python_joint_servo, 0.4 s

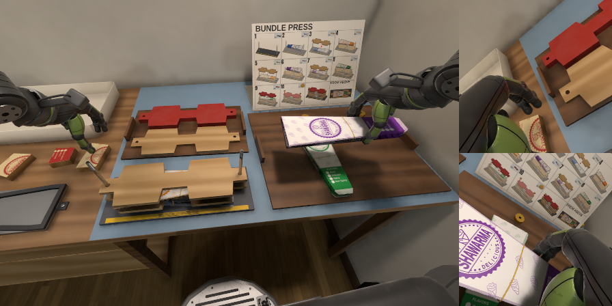R joints 125 92 -107 126 73 -79 47, 396 -392 169, -1 1 -100, 98 -20 -1, 65, tips 15 8 124, 24 89 125, 7 88 125, -10 43 56, -22 42 51. L joints 121 60 -120 112 73 -55 54, 512 259 136, 1 -1 -100, -100 8 -2, 59, tips 15 -10 125, 24 -84 126, 6 -83 125, -10 -40 66, -21 -39 59. Torso joints 308. Base. Head -10 49. Camera 97 -14 493, 64 -12 -76, -18 -98 0
right.servo_j([2.187, 1.600, -1.874, 2.206, 1.282, -1.387, 0.819])
right.gripper.move(0.065)
right.move_thumb(0.015, 0.008, 0.124)
right.move_index(0.024, 0.089, 0.125)
right.move_middle(0.007, 0.088, 0.125)
right.move_ring(-0.010, 0.043, 0.056)
right.move_little(-0.022, 0.042, 0.051)
left.servo_j([2.114, 1.046, -2.103, 1.956, 1.279, -0.967, 0.941])
left.gripper.move(0.059)
left.move_thumb(0.015, -0.010, 0.125)
left.move_index(0.024, -0.084, 0.126)
left.move_middle(0.006, -0.083, 0.125)
left.move_ring(-0.010, -0.040, 0.066)
left.move_little(-0.021, -0.039, 0.059)
torso.move(0.308)
base.move(0.000, 0.000, 0.000)
head.move(-0.180, 0.859)

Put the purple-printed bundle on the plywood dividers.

right.servo_j([2.179, 1.449, -1.780, 2.161, 1.659, -1.239, 0.354])
right.gripper.move(0.051)
right.move_thumb(0.017, 0.040, 0.119)
right.move_index(0.023, 0.073, 0.125)
right.move_middle(0.006, 0.071, 0.122)
right.move_ring(-0.010, 0.042, 0.056)
right.move_little(-0.021, 0.041, 0.051)
left.servo_j([2.147, 1.249, -2.093, 1.953, 1.343, -0.990, 0.689])
left.gripper.move(0.058)
left.move_little(-0.022, -0.039, 0.059)
